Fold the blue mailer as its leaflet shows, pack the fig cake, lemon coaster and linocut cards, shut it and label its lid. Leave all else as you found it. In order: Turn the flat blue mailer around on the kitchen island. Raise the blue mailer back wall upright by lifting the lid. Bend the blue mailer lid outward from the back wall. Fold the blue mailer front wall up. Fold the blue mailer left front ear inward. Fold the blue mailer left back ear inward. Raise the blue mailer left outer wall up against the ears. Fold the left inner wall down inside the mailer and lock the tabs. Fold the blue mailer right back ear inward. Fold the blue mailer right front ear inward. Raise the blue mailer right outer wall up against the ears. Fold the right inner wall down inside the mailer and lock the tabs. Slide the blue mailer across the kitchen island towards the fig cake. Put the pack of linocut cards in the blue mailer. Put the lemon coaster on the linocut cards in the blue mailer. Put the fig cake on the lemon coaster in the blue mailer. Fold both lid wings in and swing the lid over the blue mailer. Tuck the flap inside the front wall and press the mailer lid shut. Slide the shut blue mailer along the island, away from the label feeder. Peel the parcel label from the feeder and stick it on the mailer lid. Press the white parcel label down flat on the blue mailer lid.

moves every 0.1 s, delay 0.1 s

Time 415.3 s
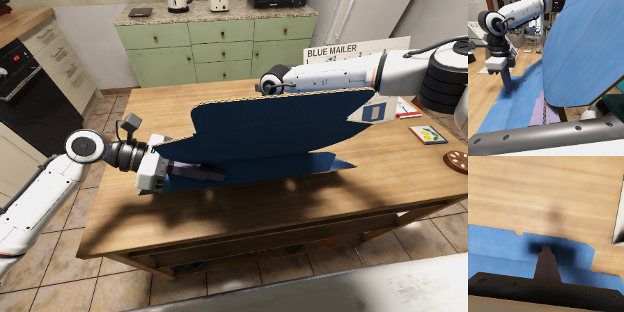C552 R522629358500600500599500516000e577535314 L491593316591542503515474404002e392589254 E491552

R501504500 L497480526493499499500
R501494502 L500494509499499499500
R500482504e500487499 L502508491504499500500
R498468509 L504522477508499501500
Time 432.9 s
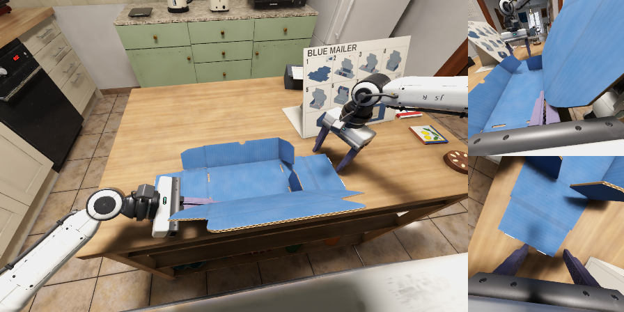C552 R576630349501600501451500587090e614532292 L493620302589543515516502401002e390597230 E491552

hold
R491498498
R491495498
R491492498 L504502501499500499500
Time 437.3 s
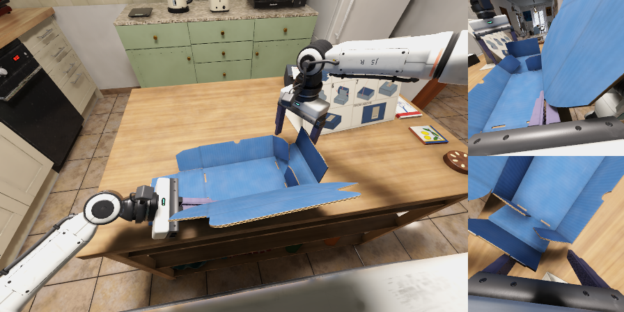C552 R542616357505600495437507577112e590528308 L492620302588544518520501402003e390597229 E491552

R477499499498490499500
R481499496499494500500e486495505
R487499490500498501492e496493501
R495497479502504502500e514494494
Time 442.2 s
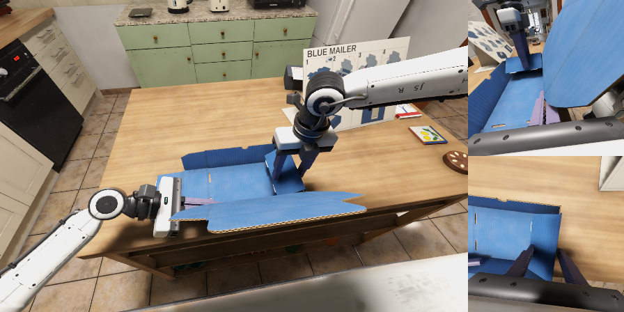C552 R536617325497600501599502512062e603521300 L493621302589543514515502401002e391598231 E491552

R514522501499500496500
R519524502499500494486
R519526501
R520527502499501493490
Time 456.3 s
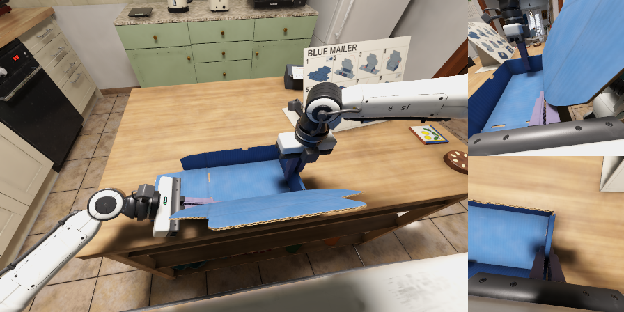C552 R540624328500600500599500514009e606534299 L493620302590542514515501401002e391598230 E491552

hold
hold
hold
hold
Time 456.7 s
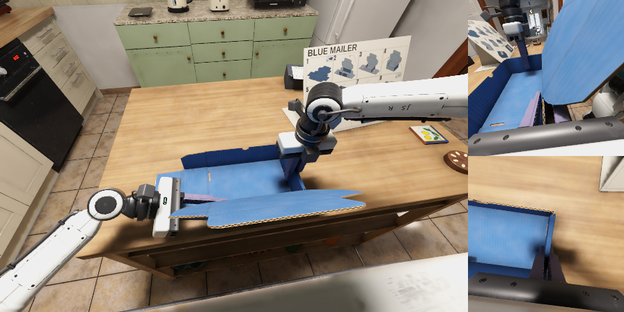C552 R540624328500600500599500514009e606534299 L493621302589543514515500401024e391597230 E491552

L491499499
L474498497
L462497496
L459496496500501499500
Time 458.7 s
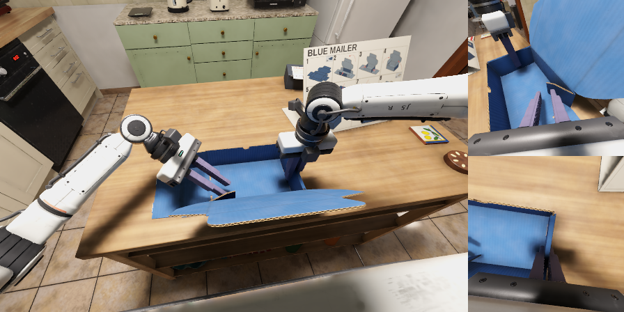C552 R541624328500600500599500513009e606534299 L494618313573565479472500404024e403588266 E491552

L506500490500500500500
L505500490
L496500496500500500476
L480501509
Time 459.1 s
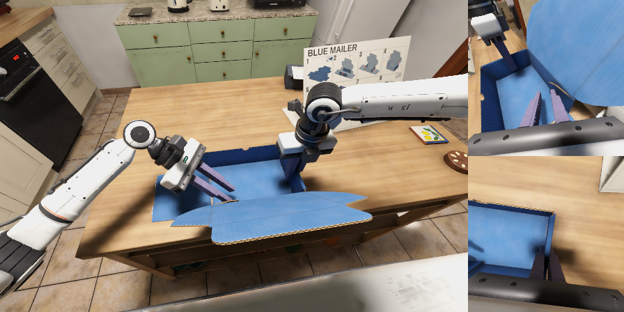C552 R540624328500600500599500515009e606534299 L494618309573565479472501404024e402589264 E491552

L466501518503503501500
L461501520509507505500
L460500519515512509500
L460500518519517513500
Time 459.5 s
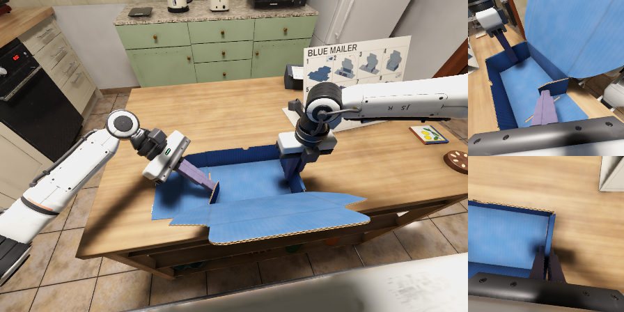C552 R540624328500600500599500513009e606534299 L478618317566572480461511408000e397583266 E491552

L461501519520520515500
L462500520520521515500
L463499522519522516500
L465500525517524517500e500475516
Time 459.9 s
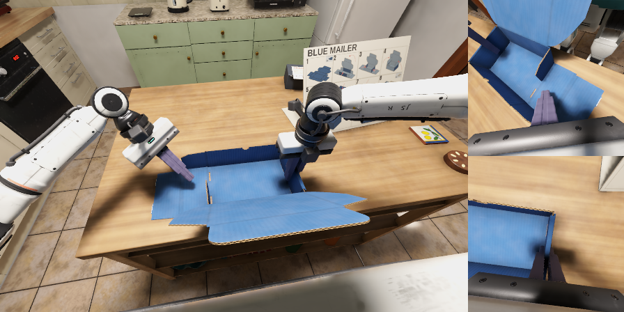C552 R540624328500600500599500514009e606534299 L461618326542590488431523431000e395574272 E491552

L472500530514525517500
L480500535513525517500
L497500534511525518500
L518500528509526519500
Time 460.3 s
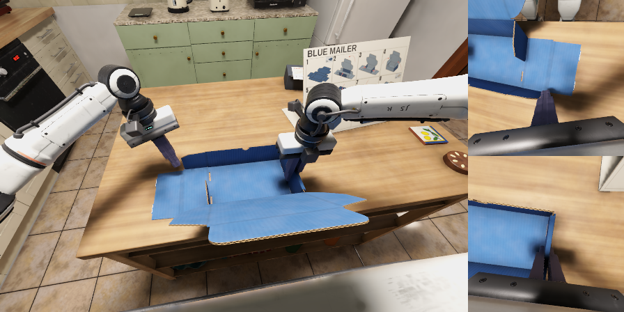C552 R541624328500600500599500513009e606534299 L453619340514599495406512467000e402565282 E491552

L525500515507520515500
L524501500504510506500
L518502487502508499500
L513503478501514497500
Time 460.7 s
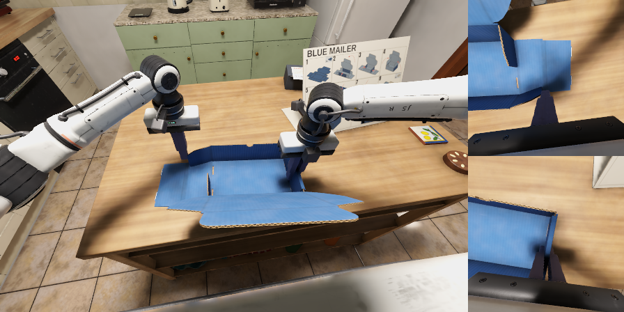C552 R542624329501600500600499508009e606534299 L459618341497600500401497488000e409562287 E491552

L514503473500519497500
L518503471499520498500
L523502474499521499500
L528501479500521499500
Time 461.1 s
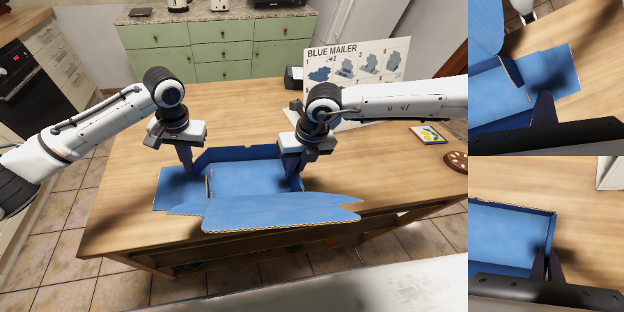C552 R541624329501600501599499511009e606534299 L466618330499600501402499519000e407564285 E491552

L530501486499521499500
L531501493499521499500e518496509
L531500501500520500500
L530500509500520500500
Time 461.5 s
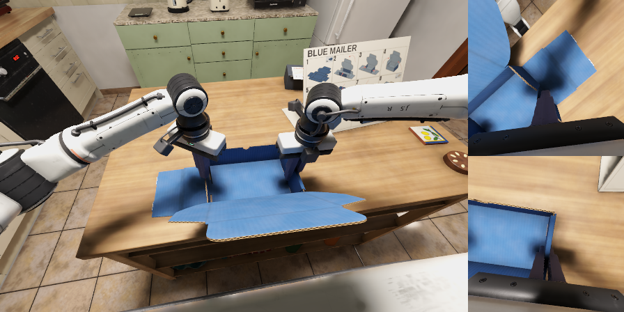C552 R540624328500600501599500513009e606534299 L479619327499600501413499549000e415563289 E491552

L526500515499519499500
L520500517500517499500
L513500515501514500500
L507500512501510500500
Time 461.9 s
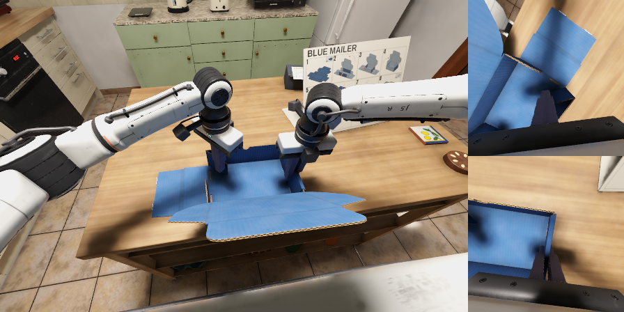C552 R540624328500600501599500513009e606534299 L488619334499600500429499570000e426560293 E491552

L505500510500507499500
L504500510500506500500
L503500508500505500500
hold
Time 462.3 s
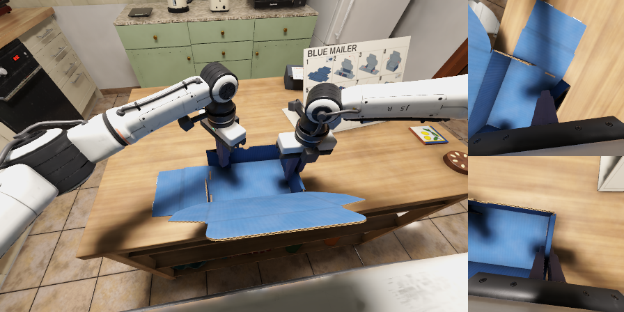C552 R540624328500600501599500512009e606534299 L489619337499600500436500577000e429558294 E491552

hold
hold
L490500493
L479499485500501500500
L466498483500506500500
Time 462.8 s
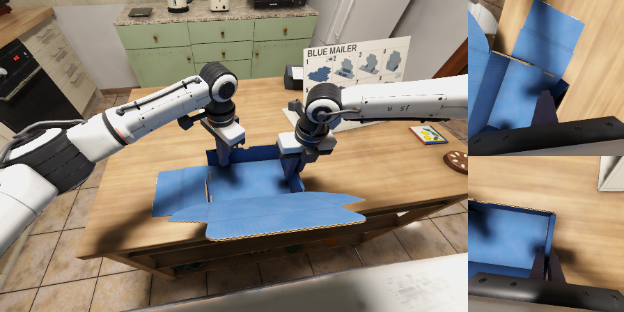C552 R540624328500600501599500513009e606534299 L486618335500600500436500577000e423559292 E491552

L458498483500511500500
L454498486500519500500e455496485
L453497490499526500540
L453497493499529501540
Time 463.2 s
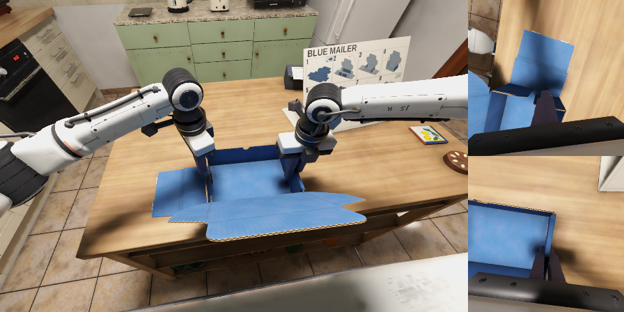C552 R540624328500600501599500513009e606534299 L468617329500600501455499589000e404559285 E491552

L453499496499529501540
L452502498499529500540
L453506499500528500540
L459513500500526501540
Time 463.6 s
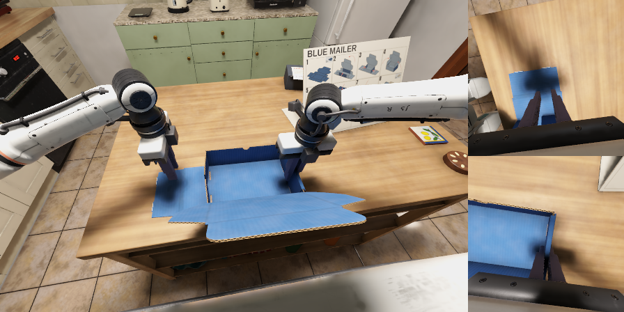C552 R540624328500600501599500513009e606534299 L447617327500600501498499600049e389557276 E491552

L468518501500524501533
L480519501500519501500
L491517501500513500500
L497511501500506500500
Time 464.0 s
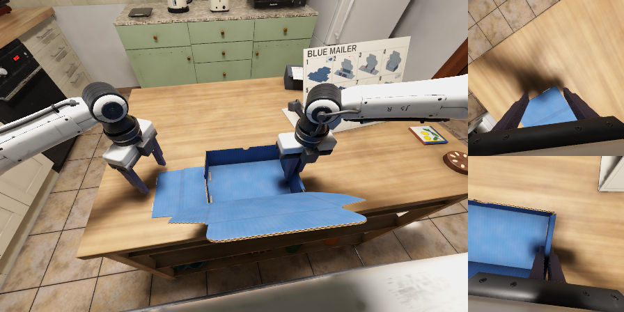C552 R540624328500600501599500513009e606534299 L435625327500600501530499595090e385558271 E491552

hold
hold
hold
hold
hold
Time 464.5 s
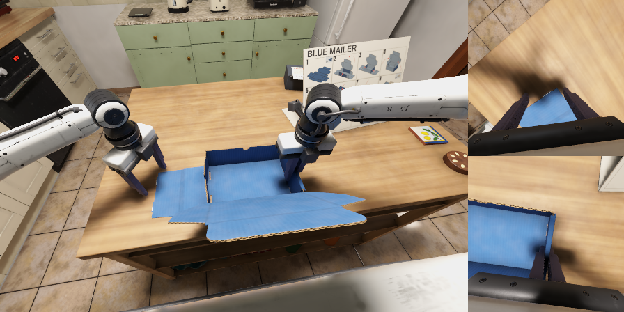C552 R540624328500600501599500513009e606534299 L435627327500600501533499594090e385559271 E491552

L501499500
hold
hold
hold
L503507506500502500500
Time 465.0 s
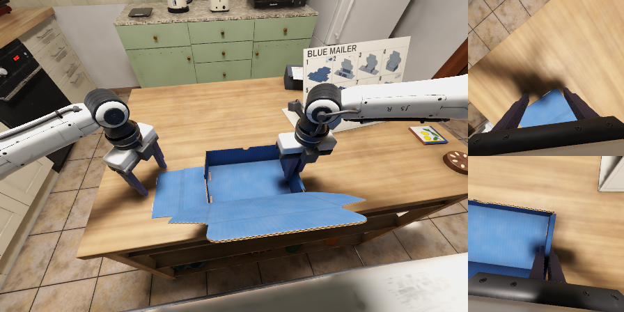C552 R540624328500600501599500513009e606534299 L435626327500600501533499594090e385558271 E491552

L507513511500504500500
L510510509
L511504504
L511501501
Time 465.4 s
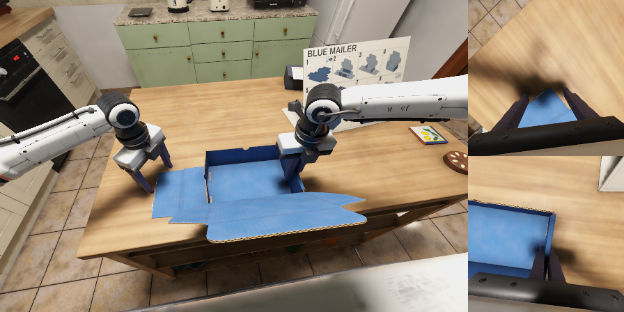C552 R540624328500600501599500513009e606534299 L438630330500600500536500593090e389560274 E491552

L510500501500500500500
L510500501
L510500501
L509498501
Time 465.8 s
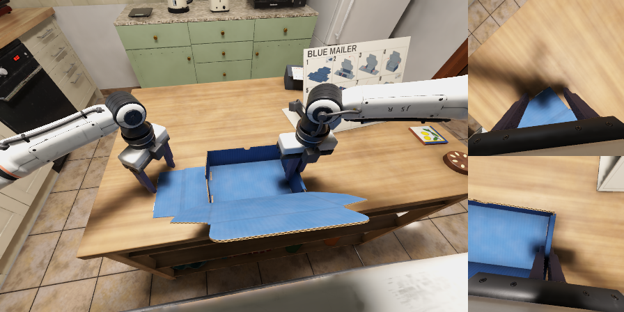C552 R541624328501600501599499513009e606534299 L440630331498600500537501593090e390560276 E491552

L509495500
L509491501
L510489501
L511486501
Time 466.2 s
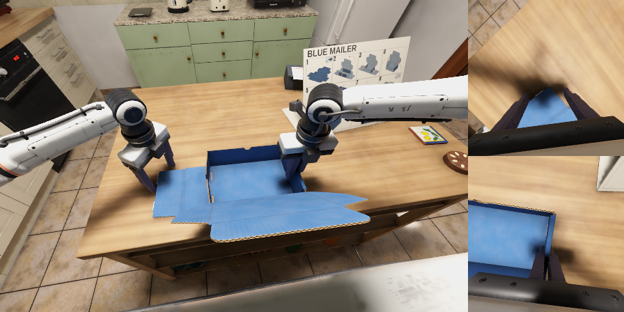C552 R542624329501600501599499513009e606534299 L440627331497600500538501593091e390559276 E491552

L513485501
L516484501
L519483502e505492507
L522483502
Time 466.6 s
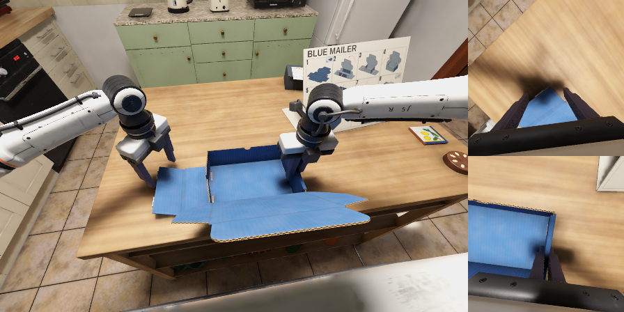C552 R542624329501600501599499513009e606534299 L443620331497600500538501593091e392556279 E491552

L525485502
L526488502
L524491503501497498500
L518496507501491498500
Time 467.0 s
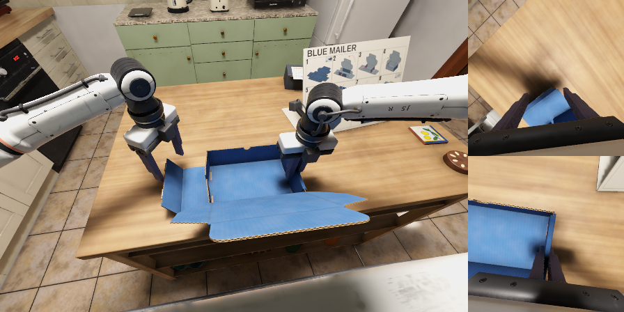C552 R541624328501600501599499513009e606534299 L452613332498600500537501593090e397553283 E491552

L513505510501485498500
L506520511501489499500
L500532510
L497534509
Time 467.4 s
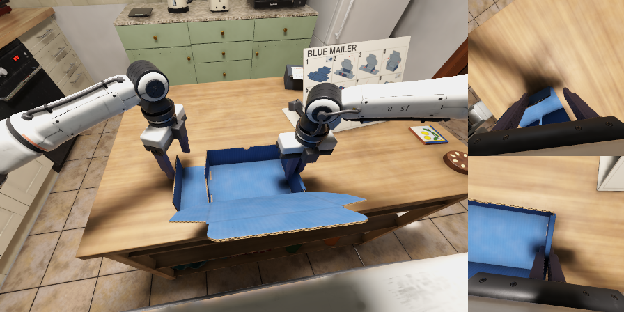C552 R541624328501600501599499512009e606534299 L455621336499600500523500597090e401557285 E491552

L498529508
L499517506
hold
hold
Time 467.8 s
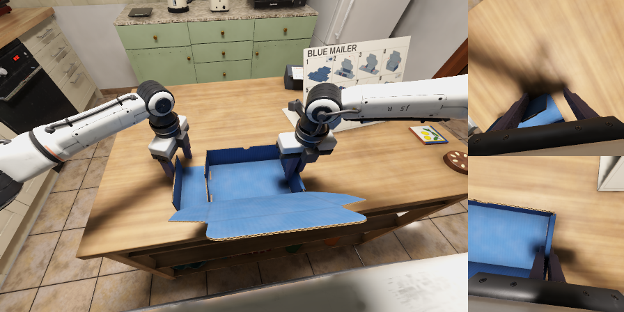C552 R541624328500600501599499512009e606534299 L455629339500600500523500597090e403560284 E491552

hold
L505502502
L510503504
L510503504
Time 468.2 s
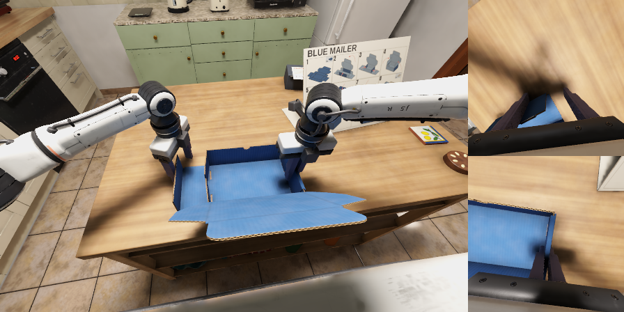C552 R541624328501600501599499512009e606534299 L456629339499600500524500597090e404561285 E491552

L510500502500500499500
L509496501
L509490501
L512485500500500498500
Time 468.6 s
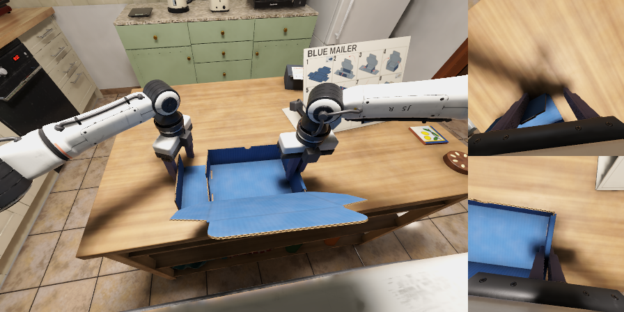C552 R542624328501600501599499512009e606534299 L456628340498600500525501597090e406560286 E491552

L514483499500502498500
L517483498501504497500e503490505
L519484498501506497500
L521485500500507497500
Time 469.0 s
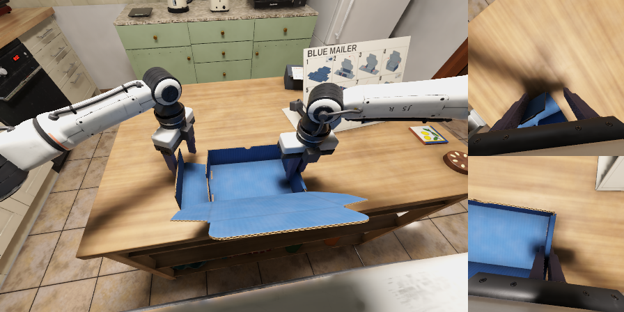C552 R542624329501600501599499512009e606534299 L460620339497600501533500595090e407555288 E491552

L523487502500507497500
L525491503500508498500
L526494505501509497500
L526498506501508497500
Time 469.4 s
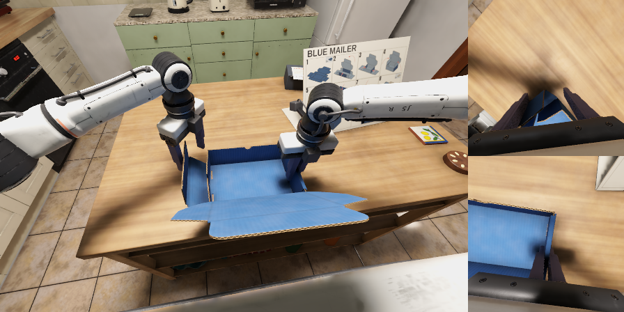C552 R541624329501600501599499512009e606534299 L468614341498600499546502589090e413552291 E491552

L522500505501507498500
L518499501501504498500
L514498498501500499500
L510498496501494499500
